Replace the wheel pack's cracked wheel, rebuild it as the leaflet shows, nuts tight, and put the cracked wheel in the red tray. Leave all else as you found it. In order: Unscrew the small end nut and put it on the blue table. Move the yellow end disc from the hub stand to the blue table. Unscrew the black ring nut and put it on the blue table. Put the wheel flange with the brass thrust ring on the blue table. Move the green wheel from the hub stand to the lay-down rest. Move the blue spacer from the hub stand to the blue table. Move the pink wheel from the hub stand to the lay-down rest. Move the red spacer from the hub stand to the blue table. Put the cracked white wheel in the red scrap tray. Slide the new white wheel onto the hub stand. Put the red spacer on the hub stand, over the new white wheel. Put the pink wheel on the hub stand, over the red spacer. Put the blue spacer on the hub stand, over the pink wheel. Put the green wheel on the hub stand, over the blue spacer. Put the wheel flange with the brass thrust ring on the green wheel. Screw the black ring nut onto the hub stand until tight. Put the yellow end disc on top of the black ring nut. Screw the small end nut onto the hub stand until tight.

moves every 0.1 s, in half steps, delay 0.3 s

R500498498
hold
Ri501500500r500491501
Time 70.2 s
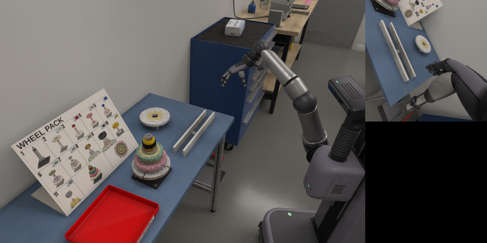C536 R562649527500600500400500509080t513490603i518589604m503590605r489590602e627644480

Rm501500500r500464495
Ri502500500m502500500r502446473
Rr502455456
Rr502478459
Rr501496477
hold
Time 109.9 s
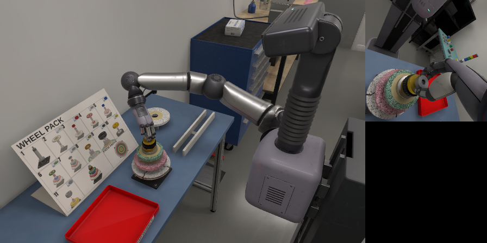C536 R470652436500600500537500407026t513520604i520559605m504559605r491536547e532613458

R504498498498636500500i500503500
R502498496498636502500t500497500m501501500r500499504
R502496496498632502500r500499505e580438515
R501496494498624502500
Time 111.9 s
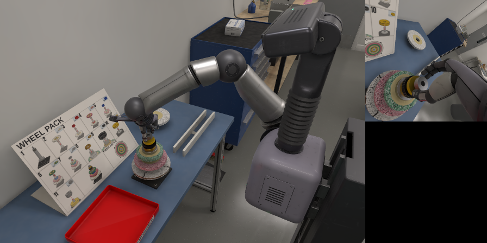C536 R470652436500600500540500592037t513514604i520564605m505564606r492534555e532580420

hold
hold
hold
R502498498500498500500t500507500i500493500m500492499
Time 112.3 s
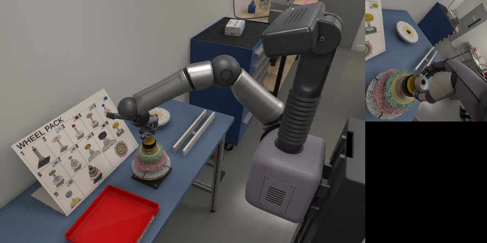C536 R470652435500600500545500589037t513514604i520564605m505564606r492534555e530581419

R502498500500496500500t500512500i500489500m500489499
R502498500500496500500t500504500i500496500m500497500
R500498500500494500500t500506499i499499500m500498499r500500499
R500498498500484500500t501515496i499496499m499494498r500500497
R500498498500470500500t502523492i498491497m499489496
R502498500500432500500i499490497
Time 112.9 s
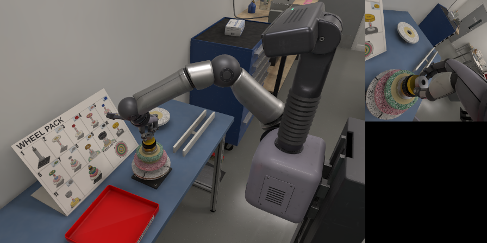C536 R470652436500600500544500590026t513519605i520558605m506558605r492534555e531581419

R502498502500394500500t501522493i499488497m500488496r500500498e562450533
R502498502500368500500t500520494i499491498m500489496r500500498
R502498502500360500500t500522493i499491498m500489496r500500498e583460573
R502498500500358500500t500523492r500500498
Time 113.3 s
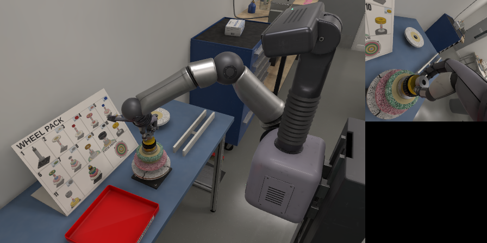C536 R470652435500600500517500599022t514522604i520557605m504557605r492534552e537575421

R502498500498358500500t500524492r500500498e579498612
R502498500498362500500r500501498
R502498500498366502500e561558646
R500498500500376502500e549590647
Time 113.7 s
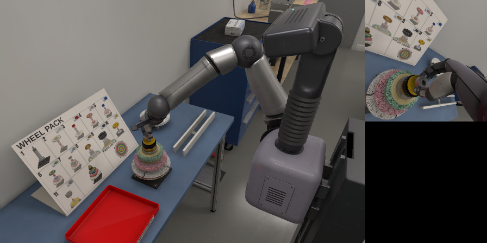C536 R470652435500600500436500576022t514521604i520556605m504556605r492534550e551570436

R500498502500384502500t499522492i498491497r500501499
R498498502500390502500
R498498502500388500500
R498498502498386500500
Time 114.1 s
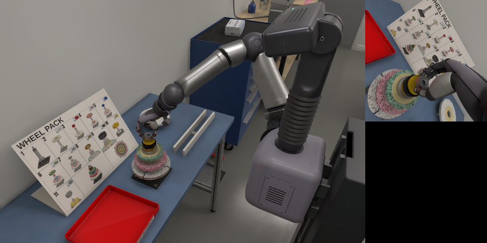C536 R471652435501600500400501505021t514522604i520556605m504557605r492535548e560583461

R498498502498380500500
R496498500498370500500e430580500
R496500498498362500500
R496500498498358500500t498521492m501488495r500501499
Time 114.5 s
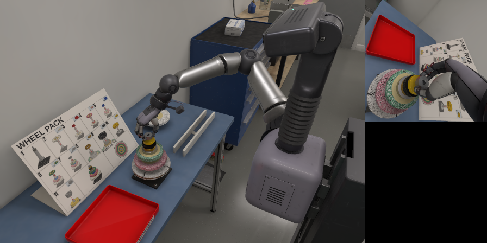C536 R471651435501600501421501439022t514522604i520557605m504557605r492536548e557602471

R498500498498358500500
R498498496498358498500
R497496494500392498500
R497494494500440498500
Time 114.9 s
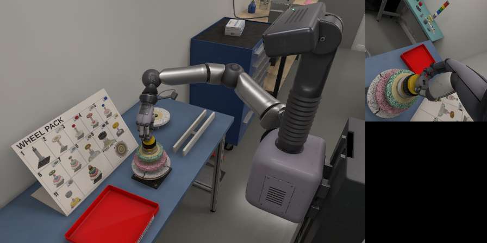C536 R471651436500600501494501400022t514523604i520557605m505558605r492536547e540611464

hold
R499492494
R499494494
hold
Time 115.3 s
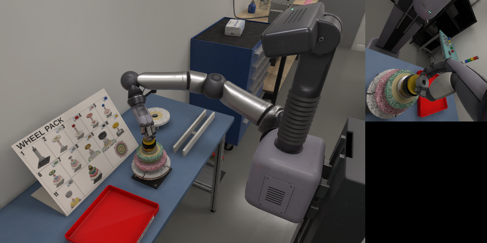C536 R470651436500600500550500414022t512523604i520557605m506558605r492537547e529612454

hold
hold
hold
R499464494
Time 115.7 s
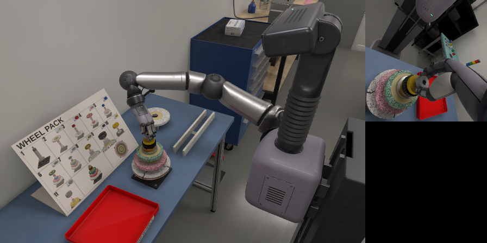C536 R470651436500600500551500414022t512523604i520557605m506558605r492537547e529612454

R500436498502504500500
R495436511502520500500
R493466527500538498500t502514496i499494498m500489496e511496511
R489506544500556498500t503516496i499493499m499488496
R486538552500566500500t504519494i499492498m499487495
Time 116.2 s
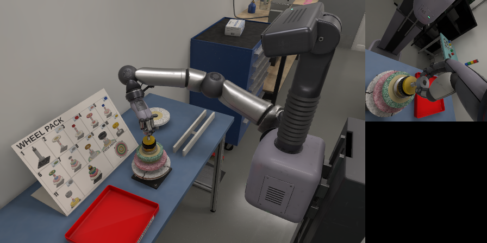C536 R470643436500600500548500412022t510523604i520556605m506559605r492537547e529609452

R484556554500570500500t504522493i498491498m499486495
R484562554500570500500
R484564554500570500500
R484570554500572500500
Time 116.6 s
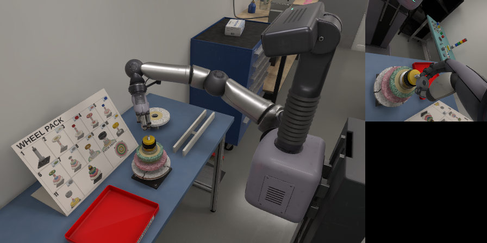C536 R467647445501600500511500401022t512522604i520556605m505558605r492537547e534611459

R484576554500572502500
R484582554500570502500e544536537
R484590554502570502500
R484594552502570500500
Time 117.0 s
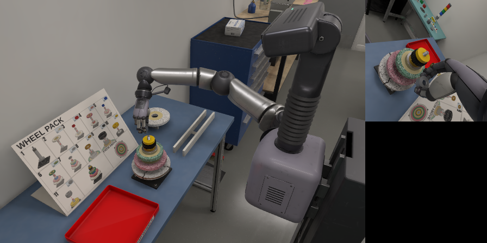C536 R464660456501600499467500406022t513522604i520556605m505558605r492537547e541616467

R484598554502570500500
R486598552500568502500
R488600540500554502500
R493598527500536502500
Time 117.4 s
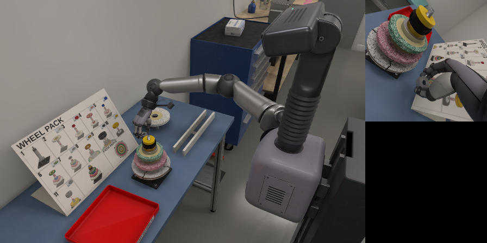C536 R461678466501600500429501429022t513522604i520556605m505558605r492537547e547622472

R495580513502518500500
R498554502
R500526498
hold
